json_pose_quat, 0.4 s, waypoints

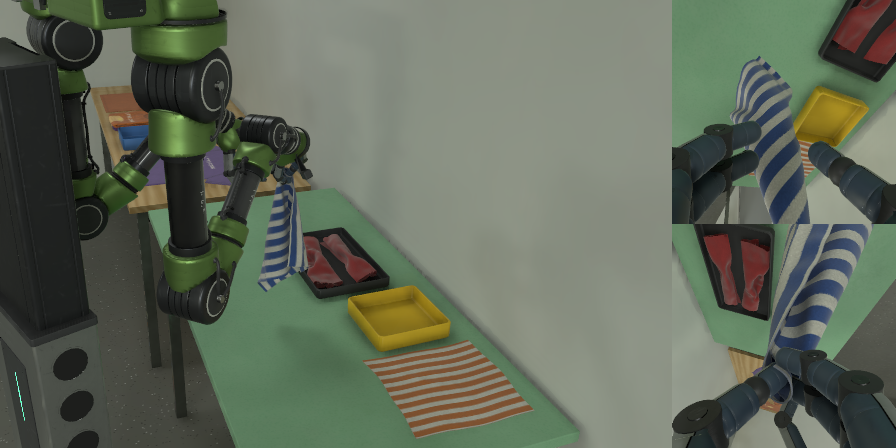R 467 2 418, 34 53 -78, -94 15 -31, 0, tips 0 -5 146, 12 3 147, -12 4 147. L 458 119 368, 20 -34 -92, 98 0 21, 33, tips 0 26 145, 12 -24 147, -12 -25 147. Base. Camera -481 -1194 1014, 61 66 -43, 74 -67 3
{"right": {"position": [0.467, 0.002, 0.418], "rotation": [0.324, -0.645, 0.687, 0.081], "gripper": 0.000, "thumb": [0.000, -0.005, 0.146], "index": [0.012, 0.003, 0.147], "middle": [-0.012, 0.004, 0.147]}, "left": {"position": [0.458, 0.119, 0.368], "rotation": [0.195, 0.704, 0.681, -0.049], "gripper": 0.033, "thumb": [0.000, 0.026, 0.145], "index": [0.012, -0.024, 0.147], "middle": [-0.012, -0.025, 0.147]}, "base": [0.000, 0.000, 0.000]}

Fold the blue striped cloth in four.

{"right": {"position": [0.462, 0.001, 0.420], "rotation": [0.326, -0.646, 0.686, 0.080], "thumb": [0.000, 0.013, 0.136], "index": [0.012, -0.012, 0.140], "middle": [-0.012, -0.011, 0.140]}, "left": {"position": [0.452, 0.118, 0.370], "rotation": [0.196, 0.704, 0.681, -0.048], "gripper": 0.034, "thumb": [0.000, 0.025, 0.146], "index": [0.012, -0.025, 0.147], "middle": [-0.012, -0.024, 0.147]}, "base": [-0.032, -0.032, 0.175]}
